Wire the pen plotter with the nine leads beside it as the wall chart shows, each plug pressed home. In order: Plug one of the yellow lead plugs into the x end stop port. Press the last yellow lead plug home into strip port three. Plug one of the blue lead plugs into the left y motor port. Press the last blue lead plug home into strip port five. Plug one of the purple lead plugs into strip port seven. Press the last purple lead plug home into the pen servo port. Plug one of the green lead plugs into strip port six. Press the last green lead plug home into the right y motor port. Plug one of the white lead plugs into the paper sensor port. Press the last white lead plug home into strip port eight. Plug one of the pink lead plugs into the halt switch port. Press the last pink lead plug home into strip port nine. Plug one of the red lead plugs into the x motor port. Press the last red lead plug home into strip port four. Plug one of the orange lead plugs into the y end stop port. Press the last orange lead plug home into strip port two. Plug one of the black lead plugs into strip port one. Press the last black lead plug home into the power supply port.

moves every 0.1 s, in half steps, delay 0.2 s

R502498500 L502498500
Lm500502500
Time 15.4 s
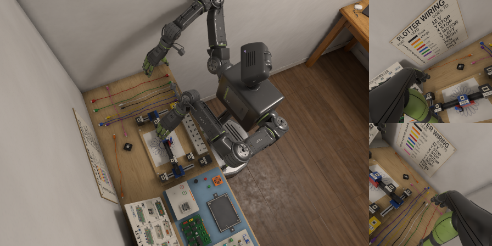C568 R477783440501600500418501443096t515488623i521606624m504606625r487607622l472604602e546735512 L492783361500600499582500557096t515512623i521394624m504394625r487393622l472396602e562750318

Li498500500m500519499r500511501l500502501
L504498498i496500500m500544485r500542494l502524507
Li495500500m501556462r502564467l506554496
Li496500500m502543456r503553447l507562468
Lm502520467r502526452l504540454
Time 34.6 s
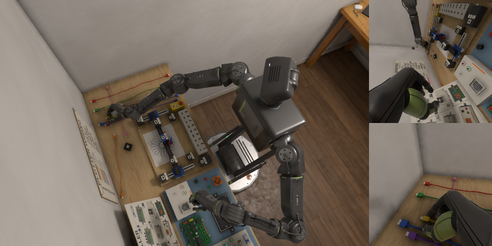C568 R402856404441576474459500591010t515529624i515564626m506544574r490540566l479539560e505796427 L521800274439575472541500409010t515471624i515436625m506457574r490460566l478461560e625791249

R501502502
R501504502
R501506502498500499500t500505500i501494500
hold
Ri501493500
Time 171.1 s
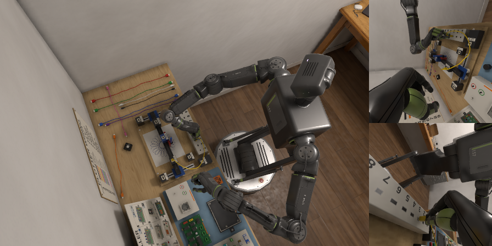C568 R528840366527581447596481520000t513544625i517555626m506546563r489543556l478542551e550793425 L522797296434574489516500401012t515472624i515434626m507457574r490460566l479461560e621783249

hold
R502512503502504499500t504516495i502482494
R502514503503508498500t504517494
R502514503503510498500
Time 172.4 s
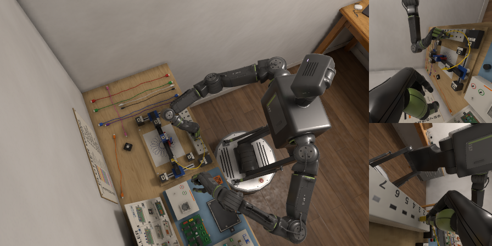C568 R528841366526580446596476511000t511546625i516555626m506546563r489543556l478542551e550794428 L522797296434574489516500401012t515472624i515434626m507457574r490460566l479461560e621783249

R502514503
R503514501
hold
R502514503
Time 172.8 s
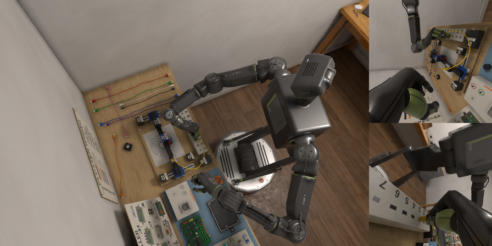C568 R528841366526580446596476511000t511546625i516555626m506546563r489543556l478542551e550794428 L522797296434574489516500401012t515472624i515434626m507457574r490460566l479461560e621783249

hold
hold
R501516506503504498500
R501518506505506497500
R500518507505504497500
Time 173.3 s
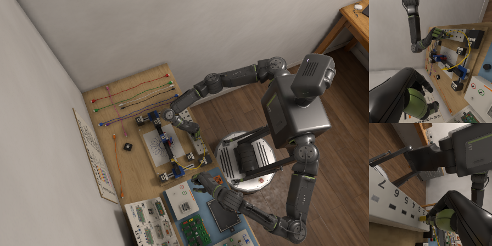C568 R528841366526580446596476511000t511546625i516555626m506546563r489543556l478542551e550794428 L522797296434574489516500401012t515472624i515434626m507457574r490460566l479461560e621783249

hold
R501518502503498501500
hold
hold
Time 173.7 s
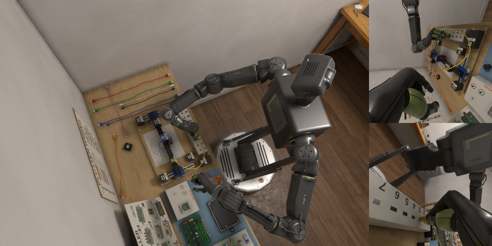C568 R528841366527580447596473509000t511546624i516555626m506546563r489543556l478542551e550794427 L522797296434574489516500401012t515472624i515434626m507457574r490460566l479461560e620783249

R503512505
R502510503
R503510501
hold
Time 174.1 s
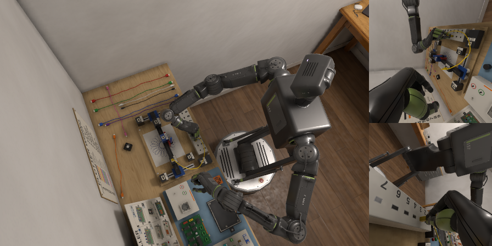C568 R528842366527581447596474510000t511546625i516555626m506546563r489543556l478542551e550794426 L522797296434574489516500401012t515472624i515434626m507457574r490460566l479461560e620783249

R502510503
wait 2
R504506502
R504502502t505515495
R504500502t504508497i502488496m500499502r500500502l501499501
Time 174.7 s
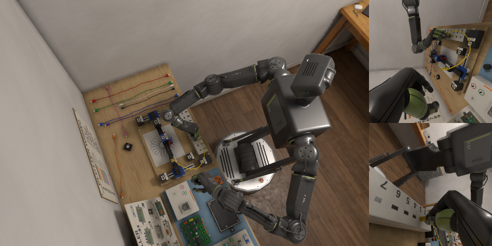C568 R528841366527581448596474509000t511546625i516555626m506546563r489543556l478542551e550794426 L522797296434574489516500401012t515472624i515434626m507457574r490460566l479461560e621783249

R505498501t504496499i501499498m500498506r501497504l501498505
Rt503487500i499508500m500498509r501498508
R504496502t504486500i499509499m500500506
R502490508501504502500t504486500i499510500m500500502r500500505
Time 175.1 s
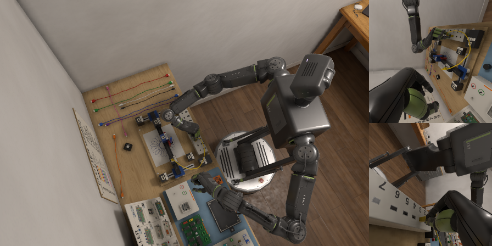C568 R528841366527581448596474509000t512544624i517553626m506544567r490541559l479540554e550795427 L522797296434574489516500401012t515472624i515434626m507457574r490460566l479461560e621783249

R503484512501510506500t501493500i499506499m500500502l500500502e497494541
R504480519502514511500t500499500i499503500m500500503r500500502
R507476519500516516500i499499500m500500502
R507476519501520521500m500500502l500500502
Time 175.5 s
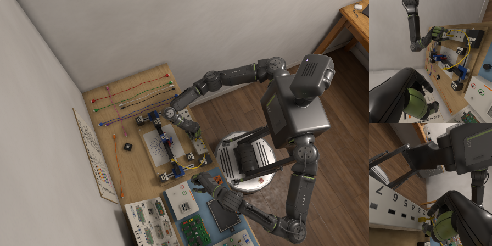C568 R528840367522582448597477504009t516529624i515564625m506544572r490541565l479540557e550795432 L522797295434574489516500401012t515472624i515434626m507457574r490460566l479461560e621782249

R506474518498524524500i500498500
R507470517498532524500
R509468516497538523500l500499501
R513466513496546514500
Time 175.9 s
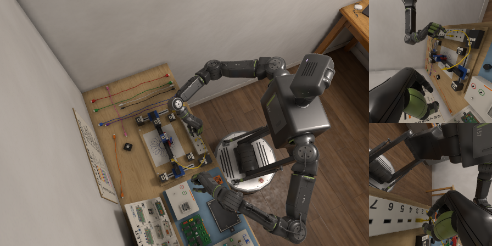C568 R528835371500584446599492488007t515531624i515562625m506544574r490541566l478540559e552794449 L522797296434574489516500401012t515472624i515434626m507457574r490460566l479461560e621782249

R516466511494550506500
R519468509493552504500
R521472508493554504500e533488564
R522472506491552505500e532484558
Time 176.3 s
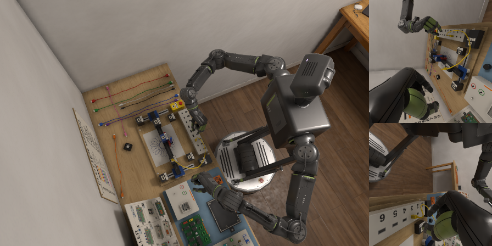C568 R530828373474582449589501455007t515531624i515562625m506544574r491541566l478539560e559794466 L522797296434574489516500401012t515472624i515434626m507457574r490460566l479461560e621782249

R524474505491548505500
R524476505493544504500
R521480504494540506500
R517484502494534506500
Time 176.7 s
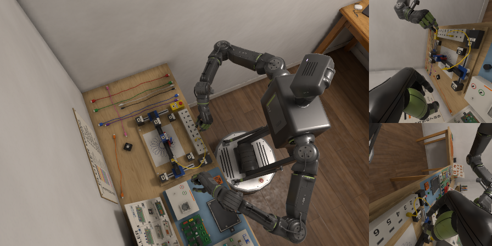C568 R533822375453578459566501425007t515531624i515562625m506544574r491541566l478539560e565791478 L522797296434574489516500401012t515472624i515434626m507457574r490460566l479461560e621783249

R514486501496528505500
R513488502498522504500
R511490503499516503500
R505494501498510501500
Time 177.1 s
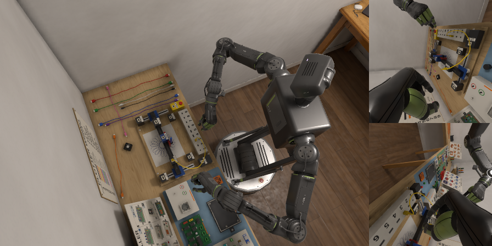C568 R536819375441575469547500412007t515531624i515562625m506544574r491541566l478539560e569790483 L522797296434574489516500401012t515472624i515434626m507457574r490460566l479461560e621783249

hold
hold
hold
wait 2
R503498501
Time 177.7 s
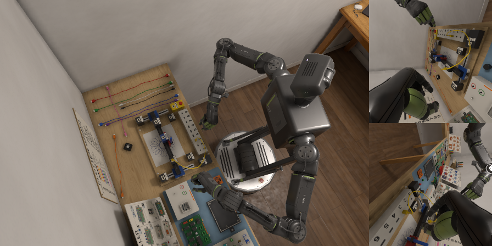C568 R537818375439574472541500409007t515531624i515562625m506544574r491541566l478539560e569791483 L522797296434574489516500401012t515472624i515434626m507457574r490460566l479461560e621783249

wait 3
R510482506
R519462509
R526444513
R523436512
R500446507
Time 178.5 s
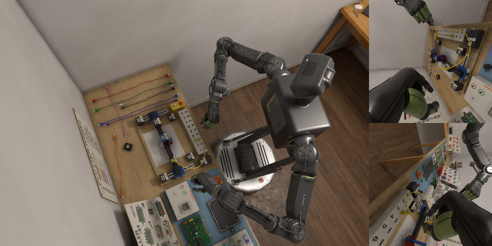C568 R538815376439574472541500409007t515531624i515562625m506544575r491541566l478539560e569789483 L522797296434574489516500401012t515472624i515434626m507457574r490460566l479461560e621783249

R474464499
R460482496
R460492496
R476498498
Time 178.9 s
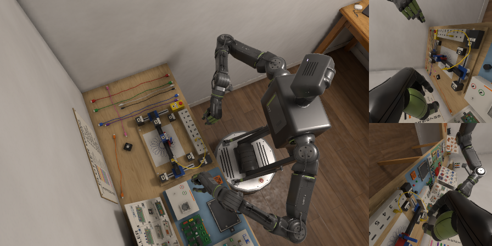C568 R538804377439574472541500409007t515531624i515562625m506544575r491541566l478539560e567784483 L522797296434574489516500401012t515472624i515434626m507457574r490460566l479461560e621783249

hold
hold
hold
B500500501
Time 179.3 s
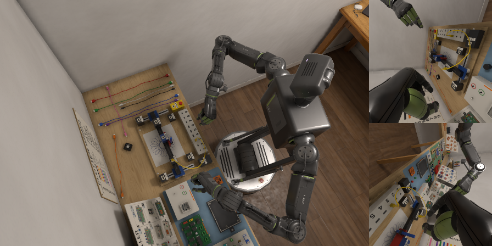C568 R532803376439575472541500409007t515531624i515562625m506544575r491541566l478539560e566784482 L522797296434574489516500401012t515472624i515434626m507457574r490460566l479461560e621783249

B503497508
B509493521
B516488536
B521484549
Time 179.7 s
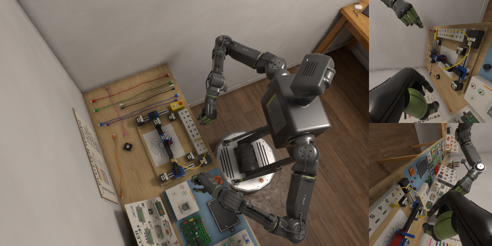C568 R533803376439574472542500409007t515531624i515562625m506544575r491541566l478539560e564784481 L523797295434574488517500401012t515472624i515434626m507457574r490460566l479461560e621783249

B526480560
B530478568
B532477573
B532477574
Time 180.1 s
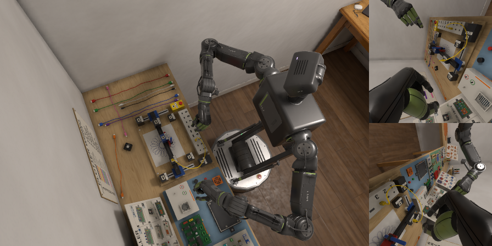C568 R524803365444574464554500416007t515531624i515562625m506544575r491541566l478539560e542784474 L526797284436574479531500405012t515472624i515434626m507457574r490460566l479461560e629783252

B530478572
B528480565
B524482556
B519486545
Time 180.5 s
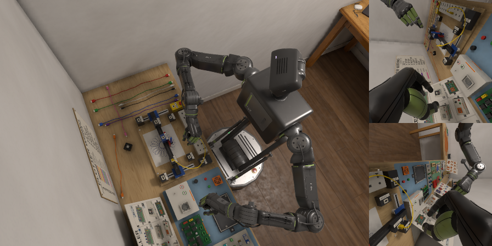C568 R514804347453574453571500430007t515531624i515562625m506544575r491541566l478539560e508784457 L533797268442574466550500414012t515472624i515434626m507457574r490460566l479461560e642783259

B513490532
B507495516
hold
hold
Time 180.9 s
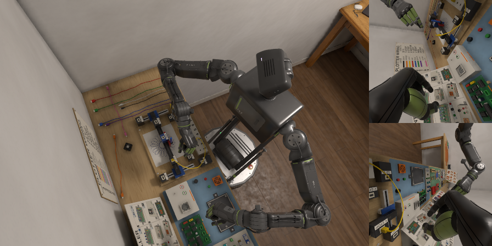C568 R510804334460574446580500440007t515531624i515562625m506544575r491541566l478539560e489784442 L540797258448574458562500422012t515472624i515434626m507457574r490460566l479461560e650782264

hold
hold
hold
hold
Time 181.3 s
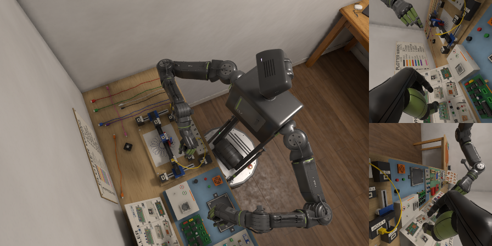C568 R511803333460574446581500441007t515531624i515562625m506544575r491541566l478539560e488784441 L542797258448574458563500422012t515472624i515434626m507457574r490460566l479461560e650782265

hold
hold
hold
hold
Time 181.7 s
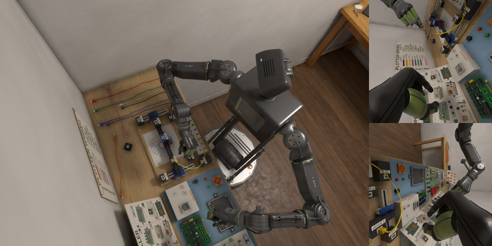C568 R511803333460574446581500441007t515531624i515562625m506544575r491541566l478539560e488784441 L541797257448574458563500422012t515472624i515434626m507457574r490460566l479461560e650783265

Re498488500
Re494466506
Re492450510
Re494450506
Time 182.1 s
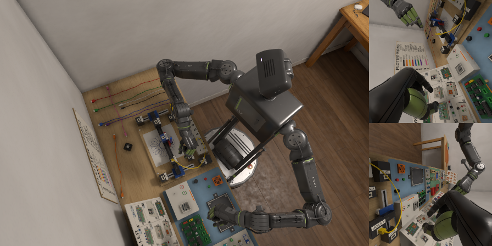C568 R511804333460574446581500441007t515531624i515562625m506544575r491541566l478539560e488783441 L541797258448574458563500422012t515472624i515434626m507457574r490460566l479461560e650783265

Re496454504
Re496450506
R502498502e496448504
Re500452502
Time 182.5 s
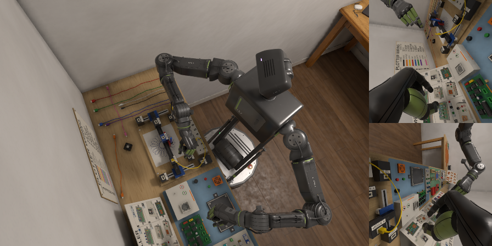C568 R511803333460574446580500441007t515531624i515562625m506544575r491541566l478539560e487773443 L541797258448574458563500422012t515472624i515434626m507457574r490460566l479461560e650783265

Re500456500
Re502460496
hold
hold
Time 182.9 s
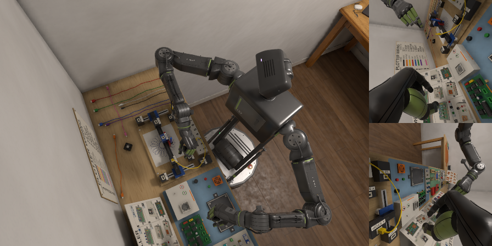C568 R511803333460574446580500441007t515531624i515562625m506544575r491541566l478539560e487763443 L541797258448574458563500422012t515472624i515434626m507457574r490460566l479461560e650782265

hold
hold
hold
R492496506502508498500t500496500i500505500
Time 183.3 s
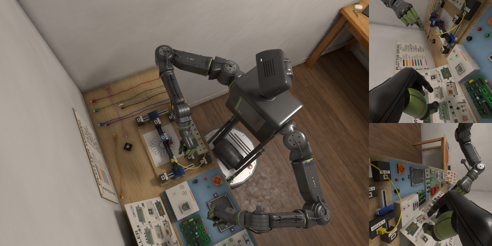C568 R511803333460574446580500441007t515531624i515562625m506544575r491541566l478539560e487760443 L541797258448574458563500422012t515472624i515434626m507457574r490460566l479461560e650783265

R482492510504518496500
R476490515506526494500i500504500
R470490517508530492500
R464488519510536490500
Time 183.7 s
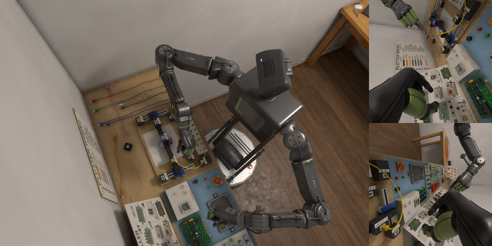C568 R508803334457576452575500434012t515528624i515566625m506544575r491541566l478539560e487760444 L541797257448574458563500422012t515472624i515434626m507457574r490460566l479461560e650783265

R458486521510542486500
R453486523510546484500
R447486525510550484500
R445486527508552482500e504482504
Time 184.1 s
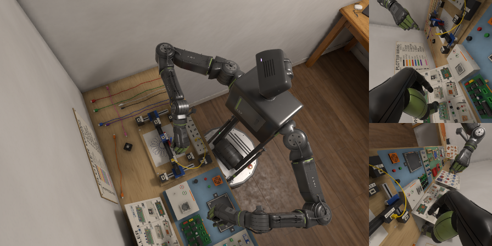C568 R500801339454583470554499416013t515527624i515567625m506544575r491541566l478539560e487758445 L541797258448574458563500422012t515472624i515434626m507457574r490460566l479461560e650783265

R443486527506552480500e504484504
R443486529504552480500
R443488529504552480500
R443488529502552480500
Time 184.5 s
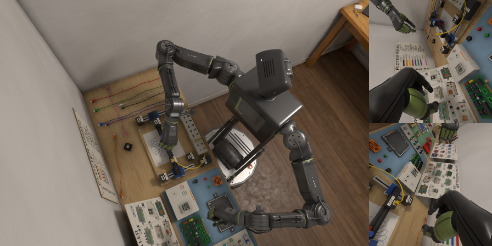C568 R487799345459591492518500402013t515527624i515567625m506544575r491541566l478539560e488755447 L541797258448574458563500422012t515472624i515434626m507457574r490460566l479461560e650783265

R443488529498552480500
R441488531496552480500
R441490531496552480500
R441492533494552482500
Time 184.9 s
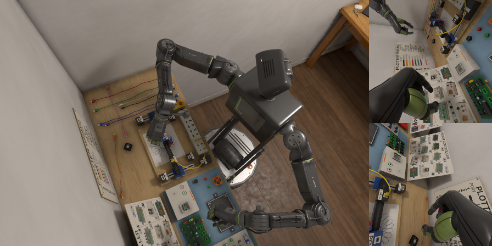C568 R475797351473596505479500402013t515527624i515567625m506544575r491541566l478539560e489755449 L541797258448574458563500422012t515472624i515434626m507457574r490460566l479461560e650783265

R443492533492552484500
R443492533488552484500e504496512
R443492533486552484500
R443494535486552486500
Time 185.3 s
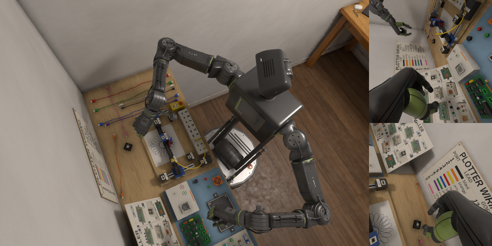C568 R463795358490599507443500418013t515527624i515567625m506544575r491541566l478539560e489756451 L541797258448574458563500422012t515472624i515434626m507457574r490460566l479461560e650783265

R443496535486552486500
R443496537484552488500
R445496537482552490500
R447498537482552492500
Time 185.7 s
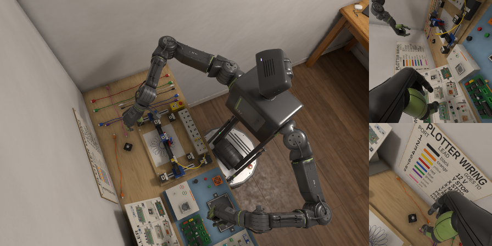C568 R450795365502600498416501446013t515527624i515567625m506544575r491541566l478539560e490756454 L541797258448574458563500422012t515472624i515434626m507457574r490460566l479461560e650783265

R447498535480552494500
R447500535480552496500
R447502537480554498500e502498504
R449504537480554500500e502498504
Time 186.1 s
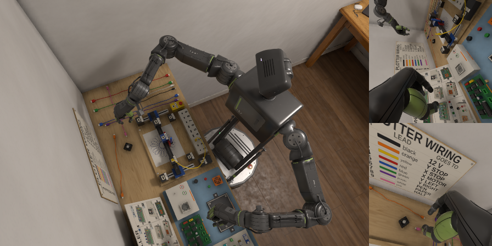C568 R438795372504598482402500482013t515527624i515567625m506544575r491541566l478539560e491758456 L541797258448574458563500422012t515472624i515434626m507457574r490460566l479461560e650783265

R451506535480552502500
R451510535480552504500
R451514535480552506500
R451518533480552508500
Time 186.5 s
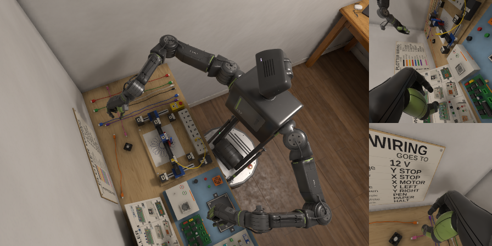C568 R426796379494594468402500521013t515527624i515567625m506544575r491541566l478539560e491758457 L541797258448574458563500422012t515472624i515434626m507457574r490460566l479461560e650783265

R453526531482552510500
R453536531484552512500
R455546529484552512500
R457562529486550514500
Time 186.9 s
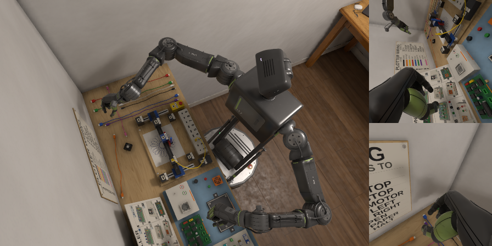C568 R415801386474588461417500556013t515527624i515567625m506544575r491541566l478539560e491761456 L541797258448574458563500422012t515472624i515434626m507457574r490460566l479461560e650783265

R459578527488548514500e485528456
R465592523490540512500e487534454
R470600519492534512500e489542450
R480600514494524510500e491546452
